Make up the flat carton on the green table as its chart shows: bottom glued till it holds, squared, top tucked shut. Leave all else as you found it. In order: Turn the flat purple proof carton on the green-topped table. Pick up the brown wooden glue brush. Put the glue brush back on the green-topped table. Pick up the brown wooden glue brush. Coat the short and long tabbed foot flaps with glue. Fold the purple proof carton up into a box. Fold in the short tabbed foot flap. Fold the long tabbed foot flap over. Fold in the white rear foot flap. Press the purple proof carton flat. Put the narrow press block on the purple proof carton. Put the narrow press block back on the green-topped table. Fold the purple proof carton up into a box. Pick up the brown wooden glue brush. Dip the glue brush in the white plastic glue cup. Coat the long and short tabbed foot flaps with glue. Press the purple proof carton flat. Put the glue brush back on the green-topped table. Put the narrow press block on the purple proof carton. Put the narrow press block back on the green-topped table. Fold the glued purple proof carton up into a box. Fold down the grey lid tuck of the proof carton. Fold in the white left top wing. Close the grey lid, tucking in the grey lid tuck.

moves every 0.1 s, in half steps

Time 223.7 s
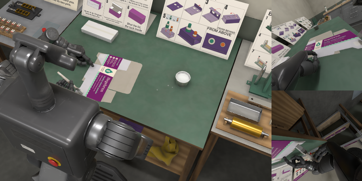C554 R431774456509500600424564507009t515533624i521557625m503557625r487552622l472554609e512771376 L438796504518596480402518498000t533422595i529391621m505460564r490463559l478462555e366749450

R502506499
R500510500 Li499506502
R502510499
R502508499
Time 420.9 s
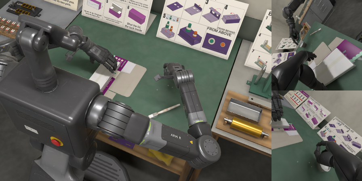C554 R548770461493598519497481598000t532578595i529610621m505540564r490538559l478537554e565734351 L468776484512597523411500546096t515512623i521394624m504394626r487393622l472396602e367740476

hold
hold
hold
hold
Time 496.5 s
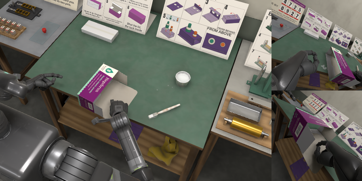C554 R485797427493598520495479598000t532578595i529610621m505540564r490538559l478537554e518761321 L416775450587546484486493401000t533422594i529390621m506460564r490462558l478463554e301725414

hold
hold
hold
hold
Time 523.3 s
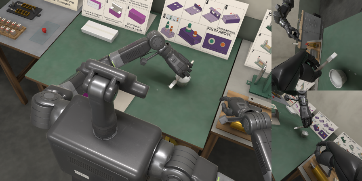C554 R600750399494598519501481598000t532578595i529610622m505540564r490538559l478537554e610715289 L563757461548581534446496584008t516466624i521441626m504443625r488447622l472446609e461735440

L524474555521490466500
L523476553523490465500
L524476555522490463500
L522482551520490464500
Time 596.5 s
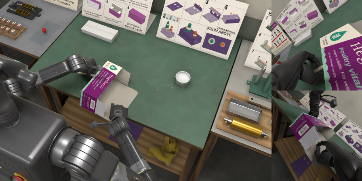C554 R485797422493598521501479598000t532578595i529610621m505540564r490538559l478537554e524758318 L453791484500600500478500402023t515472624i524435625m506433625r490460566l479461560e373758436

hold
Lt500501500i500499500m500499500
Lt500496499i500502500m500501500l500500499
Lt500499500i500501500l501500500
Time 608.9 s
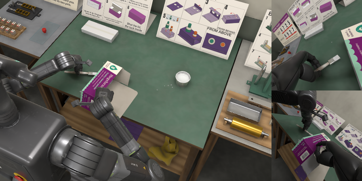C554 R469774429490598517506483598000t532578595i529610622m505540564r490538559l478537554e519763341 L437787485500600500494500400009t515466624i523442626m506442625r490457556l478458551e364759434

hold
hold
hold
hold
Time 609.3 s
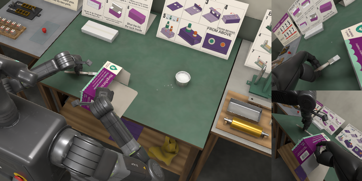C554 R469774429490598517506483598000t532578595i529610622m505540564r490538559l478537554e519763341 L437787485500600500494500400009t515466624i523442626m506442625r490457556l478458551e364759434

hold
hold
R501498506
R504498513
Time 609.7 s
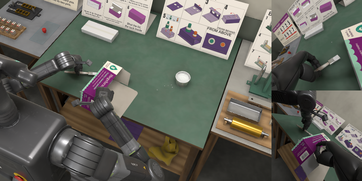C554 R469774430490598517506483598000t532578595i529610622m505540564r490538559l478537554e519763341 L437787485500600500494500400009t515466624i523442626m506442625r490457556l478458551e364759434

R507498519
R509500518
R507502510
R504504498
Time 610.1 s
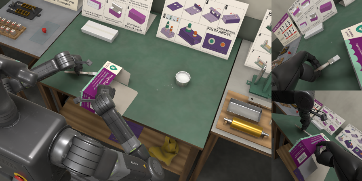C554 R470774432490598517506484598000t532578595i529610622m505540564r490538559l478537554e519762343 L437787485500600500494500400009t515466624i523442626m506442625r490457556l478458551e364759434

R500506491
R500508491
R500508491
R500508491
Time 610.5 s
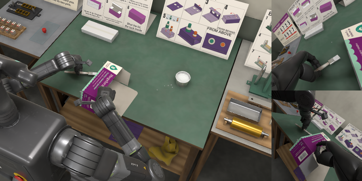C554 R471776431490598517506483598000t532578595i530612621m505540564r490538559l478537554e519763341 L437787485500600500494500400009t515466624i523442626m506442625r490457556l478458551e364759434

R496504487i499499500
R492500484
R489496481i499497501
R489494481i500497501
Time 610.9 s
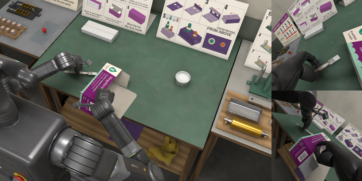C554 R469776428490598517506483598000t532578595i529611621m505540564r490538559l478537554e519763339 L437787485500600500494500400009t515466624i523442626m506442625r490457556l478458551e364759434

R489494481
R489496481i500499500
R489498481i500501500
R490498483
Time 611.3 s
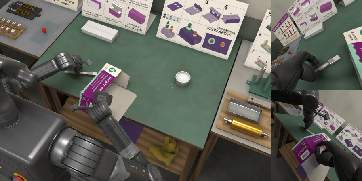C554 R467775425490598517506483598000t532578595i529610621m505540564r490538559l478537554e518764337 L437787485500600500494500400009t515466624i523442626m506442625r490457556l478458551e364759434

R493498490
hold
hold
hold
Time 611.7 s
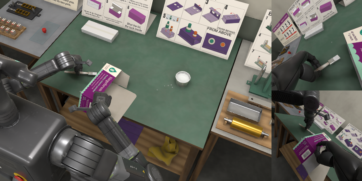C554 R467775424490598517506483598000t532578595i529610621m505540564r490538559l478537554e518764337 L437787485500600500494500400009t515466624i523442626m506442625r490457556l478458551e364759434

R500490500
R502484499
R502478499
R507480497
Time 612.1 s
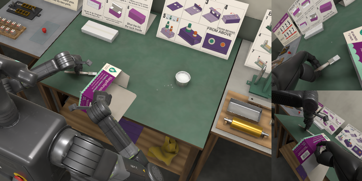C554 R467773424490598517506483598000t532578595i529610621m505540564r490538559l478537554e518764338 L437787485500600500494500400009t515466624i523442626m506442625r490457556l478458551e364759434

R539488488
R574500478
R591524477503498496500
R580548482505496496500
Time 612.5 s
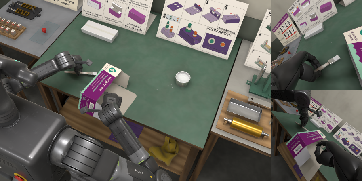C554 R480774420491598518505483598000t532578595i529610621m505540564r490538559l478537554e526757329 L437787485500600500494500400009t515466624i523442626m506442625r490457556l478458551e364759434

R553578495506496495500
R527592505506496495500
R504586509
R493568508e482516491
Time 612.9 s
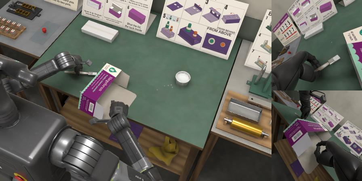C554 R485790421493598521502479598000t532578595i529610621m505540564r490538559l478537554e526756319 L437787485500600500494500400009t515466624i523442626m506442625r490457556l478458551e364759434

R491546504e485512496 Lt500489497
R496534500
R499520498
R499514494
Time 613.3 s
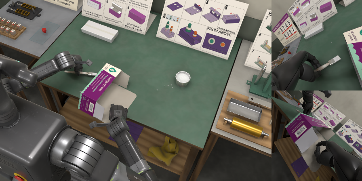C554 R484797421493598521502479598000t532578595i529610621m505540564r490538559l478537554e524757318 L437787485500600500494500400009t514466625i523442625m506442625r490457556l478458551e364759434

R500508491
R503510492
R505508502
R510506511
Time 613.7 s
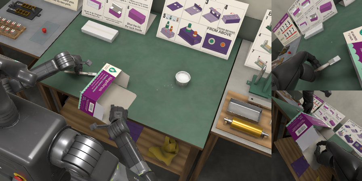C554 R485798421493597522502478598000t532578595i530613620m505540564r490538559l478537554e524757316 L437786485500600500494500400009t514466625i523442625m506442625r490457556l478458551e364759434

R513504518i499495502
R514504520i498495502
Ri498494502
R505504506
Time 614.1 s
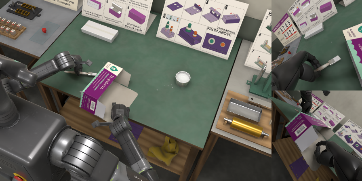C554 R486797424493597522502478597000t532578595i530611621m505540564r490538559l478537554e525757318 L437786485500600500494500400009t514466625i523442625m506442625r490457556l478458551e364759434

Ri498495502 Lt502489497i500506498
Ri497495502
hold
hold
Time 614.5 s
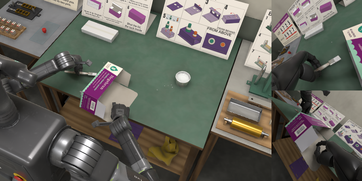C554 R486797424493597523502478597000t532578595i530610621m505540564r490538559l478537554e525757319 L437786485500600500494500400009t515466625i524443625m506442625r490457556l478458551e364759434

hold
Ri497495502
hold
hold
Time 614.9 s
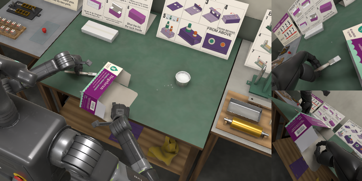C554 R486797424492597523502477597000t532578595i530610621m505540564r490538559l478537554e525757319 L437786485500600500494500400009t515466625i524443625m506442625r490457556l478458551e364759434

Ri496495502
hold
hold
hold
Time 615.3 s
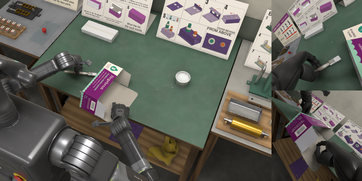C554 R486797424492597523502477597000t532578595i529610621m505540564r490538559l478537554e525757319 L437786485500600500494500400009t515466625i524443625m506442625r490457556l478458551e364759434

hold
hold
Lt503489497
hold
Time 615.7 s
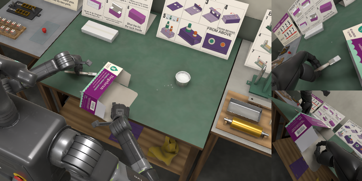C554 R486797424492597523502477597000t532578595i529610621m505540564r490538559l478537554e525757319 L437786485500600500494500400009t515466625i524443625m506442625r490457556l478458551e364759434

hold
hold
L513492500487496500500
L527484501473490499500
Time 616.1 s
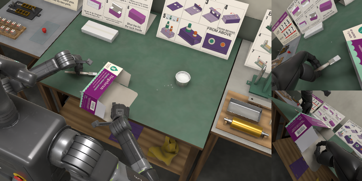C554 R486797424493597523502477597000t532578595i528610621m505540564r490538559l478537554e525757319 L438786484500600495496495400009t516466625i524443625m506442625r490457556l478458551e365759434

L540478501465488501500
L543480497465488501500
L543486493474492501500
L541492489485496501500e544484512
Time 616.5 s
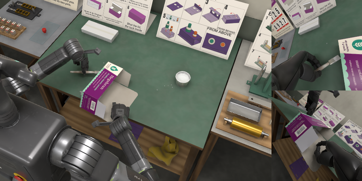C554 R486797424492597523502477597000t532578595i528610621m505540564r490538559l478537554e525757319 L446783483501597475502475403009t516466625i524443625m506442625r490457556l478458551e378755438

L538498486e528484513
L538502486e518480516
L539502484e516478515
Ri498495501 L536502487e516478515
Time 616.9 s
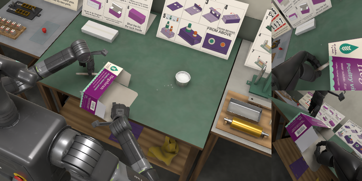C554 R486797424492597523502477597000t532578595i528610621m505540564r490538559l478537554e525757319 L454783480500597474502474403009t516466625i524443625m506442625r490457556l478458551e382751441

L525502492e509482514
L512502501e502484513
L503502505m499503499e496488511
Ri497494502 L501500506e496488511
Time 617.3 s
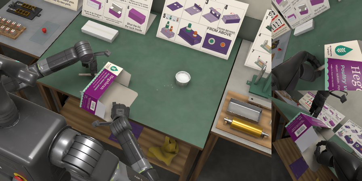C554 R486797424492597523502478597000t532578595i529610621m505540564r490538559l478537554e525757319 L456784480500597474502474403009t516466625i524442625m506442625r490457556l478458551e383748443

Ri497494503 L498500505e494492507
L495500504
L494498505
Ri498495502 L491498504
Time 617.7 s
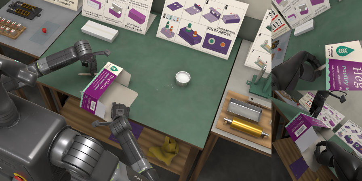C554 R486797424492597523502477597000t532578595i529610622m505540564r490538559l478537554e525757319 L456784481500597474502474403009t516466625i525442625m506442625r490457556l478458551e383747444

L491500504
L491500504
L492500506
L492498506i498507497
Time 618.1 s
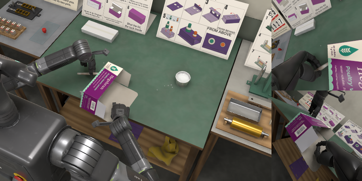C554 R486797424492597523502477597000t532578595i529610622m505540564r490538559l478537554e525757319 L454784482500597474502474403009t516466625i524442625m506442625r490457556l478458551e381747444

L494500505
L494500505
L494500505
L492498506
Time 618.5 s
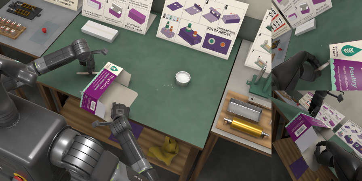C554 R486797424492597523502477597000t532578595i529610622m505540564r490538559l478537554e525757319 L453784482500597474502474403009t516466625i524442625m506442625r490457556l478458551e380747444

L493498503
Ri497496501 L491498504
L491500504
L492500506
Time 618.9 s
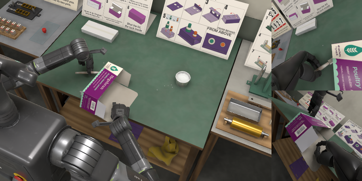C554 R486797424492597523502477597000t532578595i529610621m505540564r490538559l478537554e525757319 L451784483500597474502474403009t516466625i524442625m506442625r490457556l478458551e379747445

L494500505
L493498503t501489497
L493496499
L494494492
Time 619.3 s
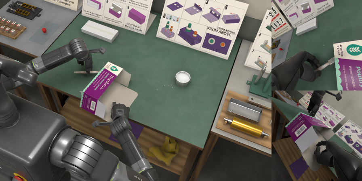C554 R486797424492597523502477597000t532578595i529610621m505540564r490538559l478537554e525757319 L450784483500597474502474403009t515466625i524442625m506442625r490457556l478458551e378747445

L506498484
L519504480
Ri498495502 L531508476
L530508479
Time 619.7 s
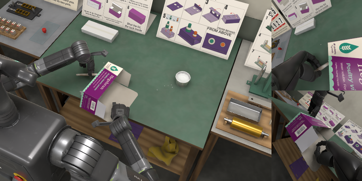C554 R486797424493597523502477597000t532578595i529610621m505540564r490538559l478537554e525757319 L454784480501597474502474403009t515466625i524442625m506442625r490457556l478458551e380748444

L521506488
L510504498
L503502507
L502502508
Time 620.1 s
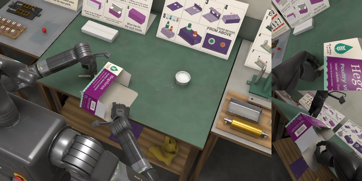C554 R486797424492597523502477597000t532578595i529610621m505540564r490538559l478537554e525757319 L456785479500597474503474403009t515466625i524442625m506442625r490457556l478458551e383749443

L499500507
L495500504
L494498505
L492500506
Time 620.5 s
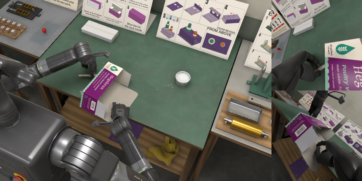C554 R486797424492597523502477597000t532578595i529610621m505540564r490538559l478537554e525757319 L455785480500597474502474403009t515466625i524442625m506442625r490457556l478458551e382748443

L492500506
L492500506
L491498504
L491498504
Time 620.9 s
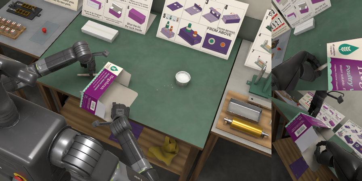C554 R486797424492597523502477597000t532578595i529610621m505540564r490538559l478537554e525757319 L454785481500597474502474403009t515466625i524442625m506442625r490457556l478458551e381748443

L491500504
L494500505
L494500505
L494498505
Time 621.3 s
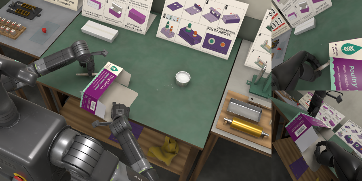C554 R486797424492597523502477597000t532578595i529610621m505540564r490538559l478537554e525757319 L453786482500597474502474403009t515466625i524442625m506442625r490457556l478458551e380748444

L493498503
L493498503
L492500506
L492500506
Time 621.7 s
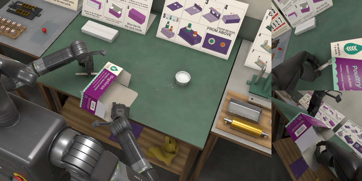C554 R486797424492597523502477597000t532578595i529610621m505540564r490538559l478537554e525757319 L451786483500597474502474403009t515466625i524442625m506442625r490457556l478458551e379748444

L492500506
L493498503
L492496497
Ri497495503 L493494490
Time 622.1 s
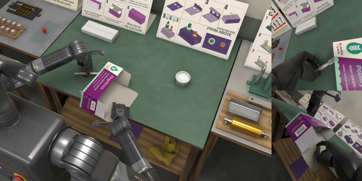C554 R486797424492597523502477597000t532578595i529610621m505540564r490538559l478537554e525757319 L450785483501597474502474403009t515466625i524442625m506442625r490457556l478458551e378749444

L505498482
L519502480
Ri497492502 L529508477
Ri497491502 L528508480e521500497
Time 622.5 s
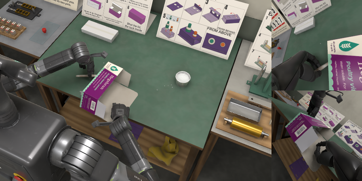C554 R486797424492597523502477597000t532578595i528609622m505540564r490538559l478537554e525757318 L453786479501597474502474403009t515466625i524442625m506442625r490457556l478458551e380750443

Ri498493502 L521508488
Ri498497501 L513504498
Ri498497501 L505502506
L502502508
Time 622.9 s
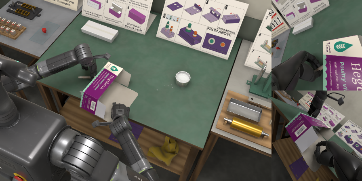C554 R486797424492597523502477597000t532578595i529610622m505540564r490538559l478537554e525757319 L456787478500597474502474403009t515466625i524442625m506442625r490457556l478458551e382749443

L499500507
L494500507
L492498506
L492500506
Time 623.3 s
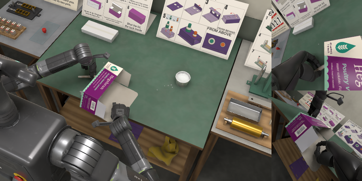C554 R486797424492597523502477597000t532578595i529610621m505540564r490538559l478537554e525757319 L455787480500597474502474403009t515466625i524442625m506442625r490457556l478458551e382749443

L492500506
L492500506
L491498504
L493498503
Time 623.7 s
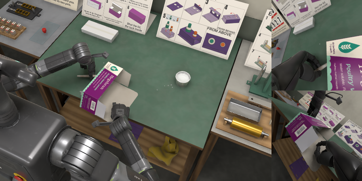C554 R486797424492597523502477597000t532578595i529610621m505540564r490538559l478537554e525757319 L453787480500597474502474403009t515466625i524442625m506442625r490457556l478458551e380749443

Ri498496501 L493500503
L494500505
hold
Ri498495501
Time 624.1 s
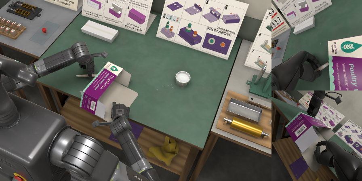C554 R486797424492597523502477597000t532578595i529610621m505540564r490538559l478537554e525757319 L453787481500597474502474403009t515466625i524442625m506442625r490457556l478458551e379749443

hold
hold
Ri498496502 L496498502
L493498503
